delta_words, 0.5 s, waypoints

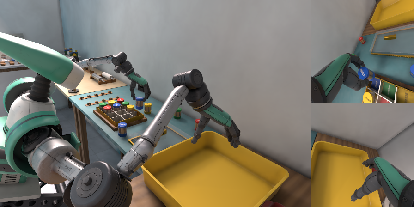R 194 352 552, 0 100 0, 100 0 8, 96, tips 15 -12 123, 21 106 124, 4 106 125, -13 107 122, -28 104 102. L -64 405 1005, 0 100 2, -99 0 11, 36, tips 15 -21 124, 24 -72 126, 6 -72 125, -10 -40 58, -21 -39 53. Base. Camera 541, 2 39 92, 100 -4 0

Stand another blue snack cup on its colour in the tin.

R right 1 near 1 tipaway 0 L left 18 down 12 away 20 tipleft 1 close 14t501489498i499506499m500505499r500498498l500499499 B501499501
